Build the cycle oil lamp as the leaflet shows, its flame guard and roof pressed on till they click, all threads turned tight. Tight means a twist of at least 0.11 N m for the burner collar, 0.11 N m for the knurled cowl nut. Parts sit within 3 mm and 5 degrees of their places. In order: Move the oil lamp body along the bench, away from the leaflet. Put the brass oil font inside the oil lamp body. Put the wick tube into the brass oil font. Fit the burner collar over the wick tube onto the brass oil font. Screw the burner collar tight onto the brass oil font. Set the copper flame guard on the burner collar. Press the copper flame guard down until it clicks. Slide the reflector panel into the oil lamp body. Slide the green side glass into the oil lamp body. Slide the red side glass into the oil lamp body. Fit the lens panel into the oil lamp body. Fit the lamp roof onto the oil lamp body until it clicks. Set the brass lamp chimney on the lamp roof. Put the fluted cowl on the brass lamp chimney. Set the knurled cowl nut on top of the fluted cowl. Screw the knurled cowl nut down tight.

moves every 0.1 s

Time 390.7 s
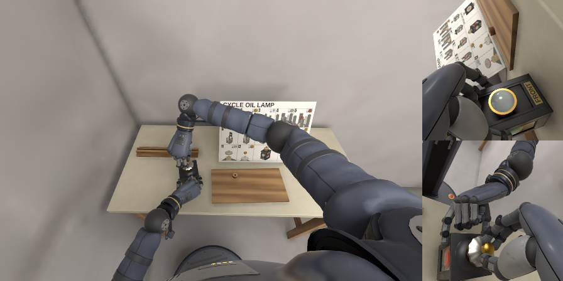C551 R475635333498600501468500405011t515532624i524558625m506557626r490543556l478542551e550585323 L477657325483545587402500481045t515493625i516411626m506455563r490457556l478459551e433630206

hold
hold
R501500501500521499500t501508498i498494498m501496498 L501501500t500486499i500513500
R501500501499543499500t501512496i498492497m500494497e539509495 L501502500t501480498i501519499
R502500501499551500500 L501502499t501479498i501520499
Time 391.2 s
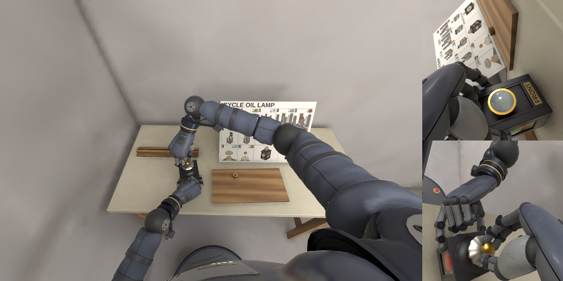C551 R476635333500600500440500420011t515532624i524559625m506557625r490543556l478542551e558587322 L477657325483545588402500481044t514493624i515411625m506455563r490457556l478459551e434630206

R502500500500551500500t502514496i498491497m500494497 Lt502478498i501521499
R501499500500550501500t502516495i498490496m500492496
R500500500500550501500t503517494i498489496
R501499499500549500500e522514485
R501499499500547500500
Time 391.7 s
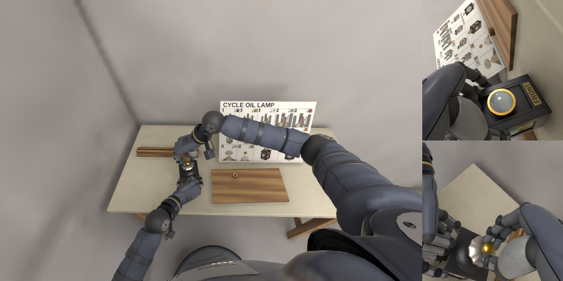C551 R476635333500600500400500502009t514533623i524558625m507556625r490543556l478542551e576593315 L477657325483545588402500481044t514492624i514411625m506455563r490457556l478459551e433630206

R500499499500548501500
R499499499501550500500
R499499499501551500500
R499499499500552500500
R498499499500552500500
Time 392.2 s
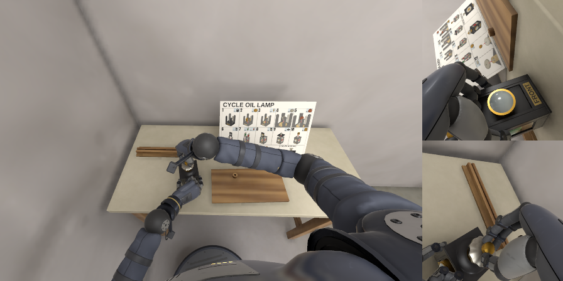C551 R476635333499600499443500582009t514533623i524558625m507556625r490543556l478542551e569606307 L477657325483545588402500481044t514492624i514411625m506455563r490457556l478459551e433630206

R498499499501551500500t503516495i498490496m499493497
R498499499501536500500t502507499i499496499m500497499
R498499499500513499500t500499500i500501500m501500500
R500499500500484499500t500498500i500502500m500502500
R500500500500459499500t501497500i500503500m500502500e538483512
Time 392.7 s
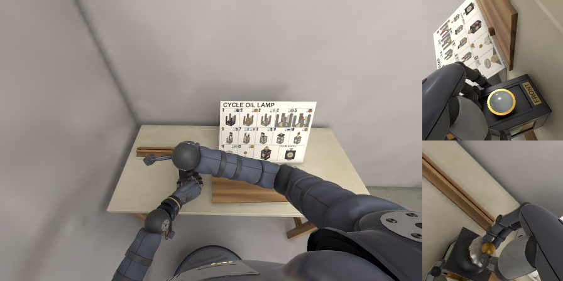C551 R476635333499600500479500598013t514531624i524560625m507558625r490543556l478542551e559611304 L477657325483545588402501481044t514492624i514411625m506455563r490457556l478459551e433630206

R501500500500446499500t500497500i500503500m500503500
R501500499500442500500
R500500499500445501500t500501500
R500499501500450501500m500500499
R500499501499452500500m500500499
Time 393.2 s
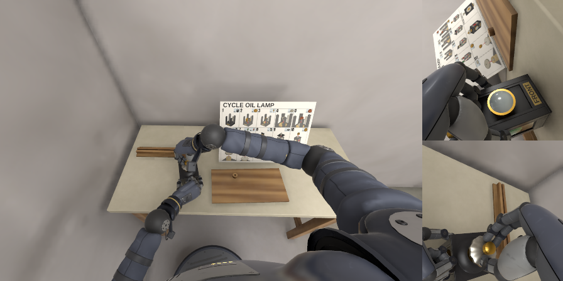C551 R476636333500600501406500533018t514530624i524563625m507562625r490543556l478542551e577597312 L477658325483545588402500481044t514492624i514411625m506455563r490457556l478459551e433630206

R500500501499453500500e496475518
R500500501500454501500
R499499501500452500500
R499500500500449500500i500501500m500503500r500499502l500499501
R499500500499446500500t500499500r500500503
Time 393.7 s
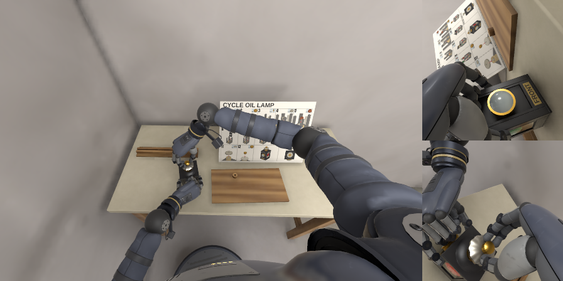C551 R476636334500600501416500445018t514530624i524563625m507562625r490543557l478541551e567588320 L477658325483545588402500481044t514492624i514411625m506455563r490457556l478459551e433630206

R499500500500444500500t501500501i500499500m500500501r500498505l501498506
R499499500500457500500t501501500i500499500m499500500r500498508l501498508
R500499500500480500500t501507499i499496499m500497499r500498505l501499505
Rt500504500i500497500m500497500r500500504l500500503
Rt500506498i499497499m500497499r500500501l500501500
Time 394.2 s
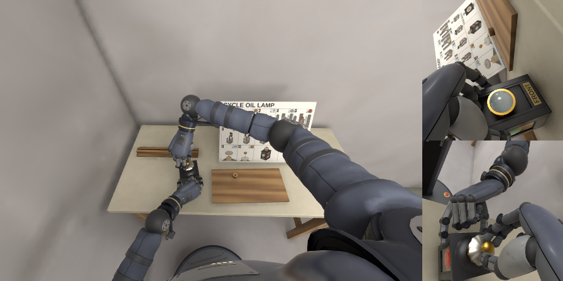C551 R476635334499600500462500408014t515533624i524562625m506561625r490540565l479539559e552585323 L477658325483545588402500481044t514492624i514411625m506455563r490457556l478459551e433630206

Rt501510496i499494498m500496498r500500497l501501498
R499500500500501499500t502511496m500496498r500500497
R500500500500516499500t502511497i499494498m500495498r500500497l501500497
R501500499500539500500i499494498r500500497
R501500499500552501500m499497499l500500498e549510491
